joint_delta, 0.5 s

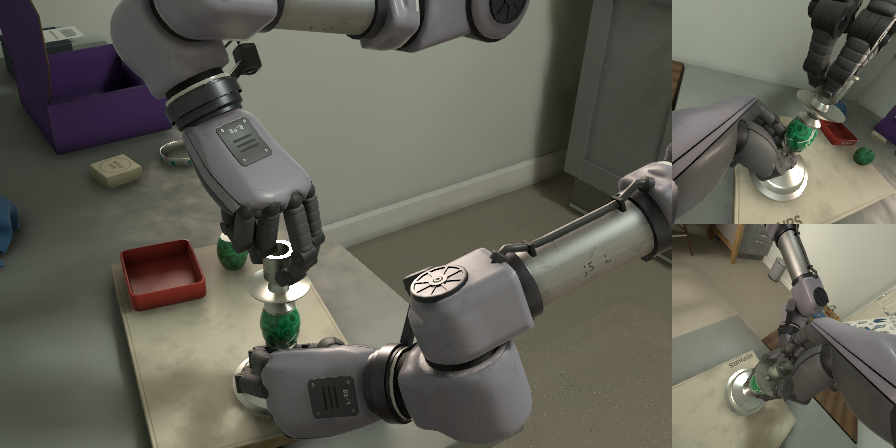R joints 47 -6 57 34 -108 -90, 588 -122 169, 0 -1 -100, -25 97 0, 25, tips 14 27 124, 22 69 125, 5 66 125, -12 41 57, -27 39 52. L joints 37 -16 35 62 -45 -23, 590 -117 58, -18 -85 -50, -97 22 -3, 16, tips 15 -30 123, 21 -57 125, 5 -64 126, -12 -43 56, -28 -40 51. Torso joints 604. Base. Camera 870 392 562, -48 -71 -52, -83 56 0

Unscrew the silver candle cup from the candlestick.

R305451810315701998498t501502500i499498500m500501500r500499508l500499507 L499500497497499503485t504473489i499515493m500510497r500500500l500501501 B500500500
